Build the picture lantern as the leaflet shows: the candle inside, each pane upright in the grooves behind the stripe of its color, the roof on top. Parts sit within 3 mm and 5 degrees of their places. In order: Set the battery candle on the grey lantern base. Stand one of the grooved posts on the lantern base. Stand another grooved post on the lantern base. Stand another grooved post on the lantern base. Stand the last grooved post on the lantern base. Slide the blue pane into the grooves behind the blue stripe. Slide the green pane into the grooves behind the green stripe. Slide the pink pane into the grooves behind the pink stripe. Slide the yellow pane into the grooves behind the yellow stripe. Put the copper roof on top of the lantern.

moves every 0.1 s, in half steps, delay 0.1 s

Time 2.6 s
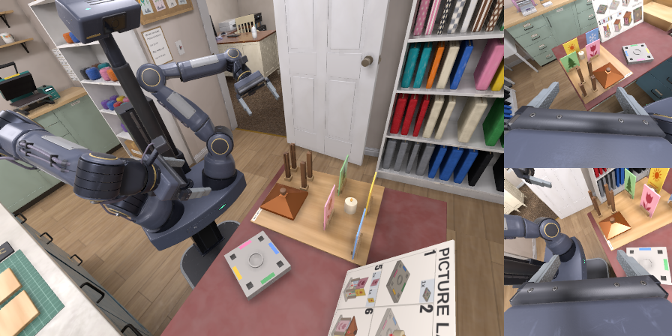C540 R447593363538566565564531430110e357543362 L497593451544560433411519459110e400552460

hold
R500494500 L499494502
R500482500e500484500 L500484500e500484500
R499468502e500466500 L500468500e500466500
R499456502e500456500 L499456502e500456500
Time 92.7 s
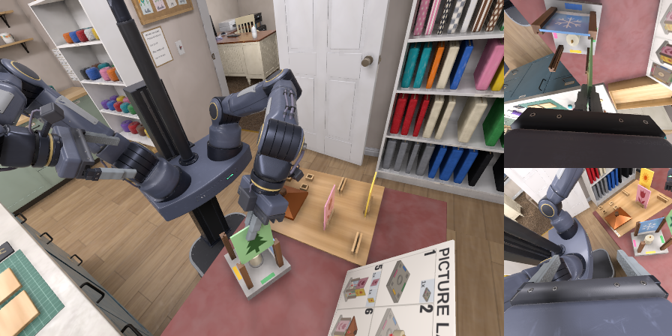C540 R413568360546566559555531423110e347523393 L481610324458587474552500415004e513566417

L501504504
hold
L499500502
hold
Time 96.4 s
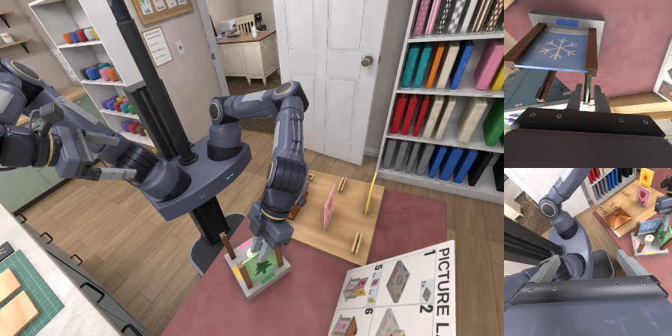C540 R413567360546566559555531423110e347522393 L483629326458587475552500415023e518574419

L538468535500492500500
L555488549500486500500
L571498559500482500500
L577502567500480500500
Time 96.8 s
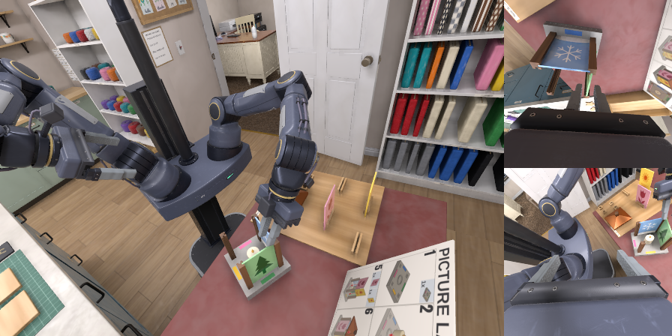C540 R413568360546566559555531423110e347522393 L491624332460587472557500418023e522570427

L584504571500478500500e537490585
L581506568500478500500e529494581
L582506571500476500500e523492581
L580504570500476500500e516488577
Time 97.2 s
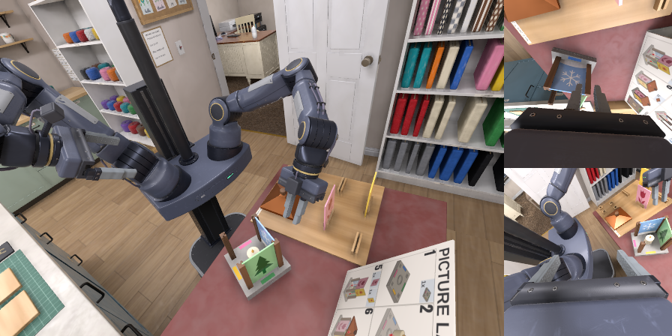C540 R413568360546566559555531423110e347523393 L511625348466587465571499430023e531567449

L579504568500478500500e511490572
L577504565502478501500e508494567
L570504561502480501500e506498560
L562506555501484498500
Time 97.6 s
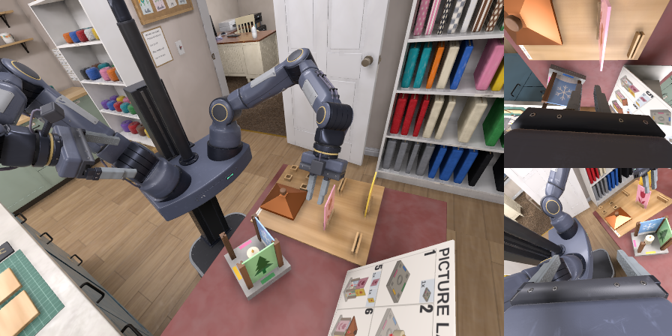C540 R413567360546566559555531423110e347523393 L528626362472587460582500443023e533565464

L546512542501490498500
L533516530
L520516516500498500500
L507514506
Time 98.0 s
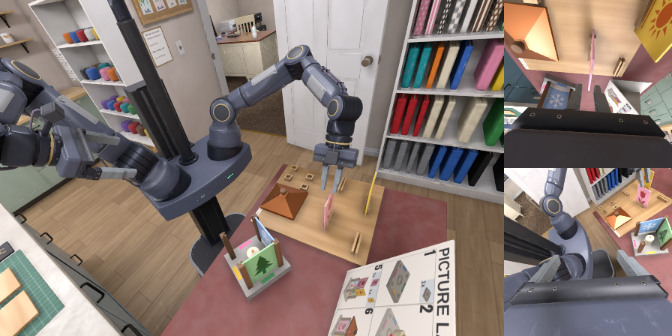C540 R413567360546566559555531423110e347523393 L537629369475588459586499448023e534565469

L500508500
hold
hold
hold
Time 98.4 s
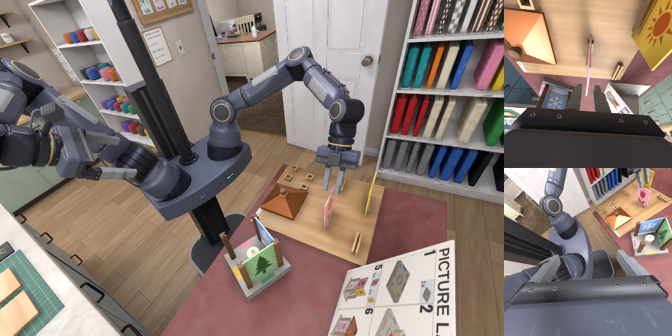C540 R414567360546566559555531423110e347523393 L539631370476588458586499449023e534567469

hold
hold
L498498501
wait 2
L496506499
L495516496
L493530494
L493538494
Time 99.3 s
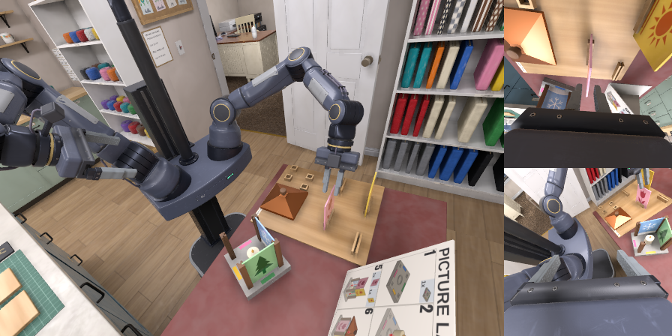C540 R413567360546566559555531423110e347523393 L538633369475588458586500449023e534567469

L493538494
L495530495
L497518497
L498508499500500500478
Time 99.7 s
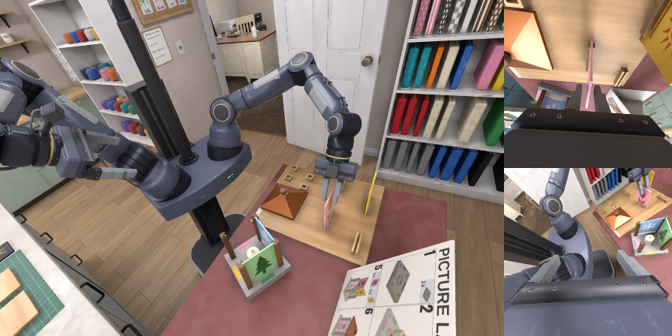C540 R414567360546566559555531423110e347523393 L537640368475588459586500449023e536571467

L498504499
L498502499
hold
hold
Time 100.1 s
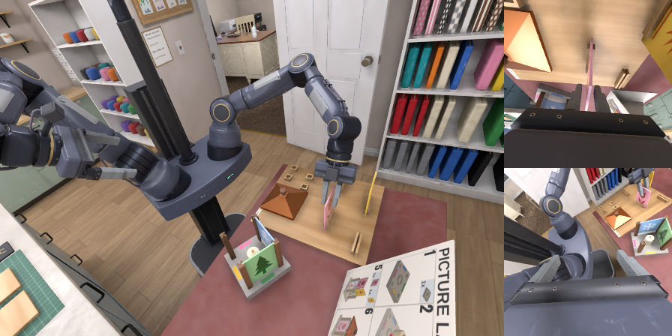C540 R413567360546566559555531423110e347523393 L537642367475588459586500449010e536572466

hold
hold
L498492501
L498480501
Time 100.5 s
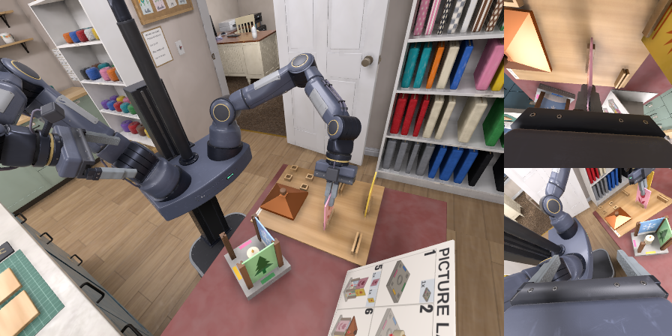C540 R414567360546566559555531423110e347523393 L537642367475588459586500449004e536571466

L498462501
L498446501
L494426500500504500500e491476504
L486412498500508500500
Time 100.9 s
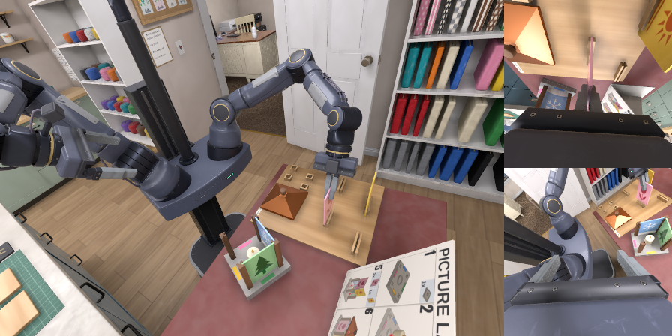C540 R413567360546566559555531423110e347523393 L536631367475588459585500448004e534566467

L469408493500512500500
L450410486500516500500
L429418478500520500500
L416434474500520500500
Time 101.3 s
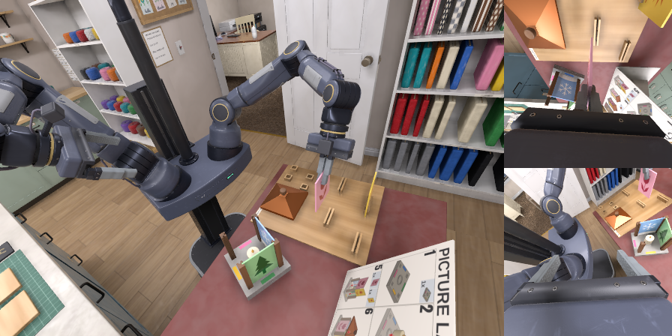C540 R413567360546566559555531423110e347523393 L526612364471588462579500438004e530558464

L406452472500520500500e486484467
L398466472499520502500
L396480471499520502500
L395484469500520500500
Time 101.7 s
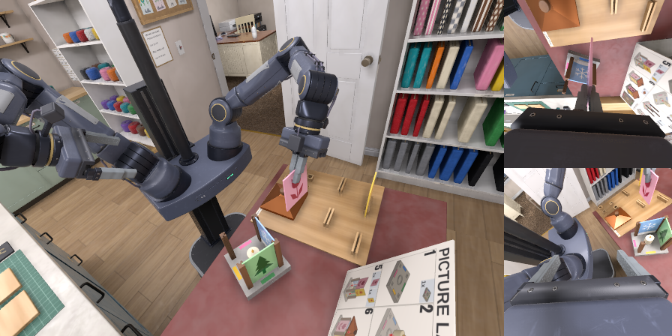C540 R413567360546566559555531423110e347523393 L508605359466588466570500429004e528556458

L395488469500518500500
L398490472500518500500
L404492473498518499500e485504448
L411494475498516499500
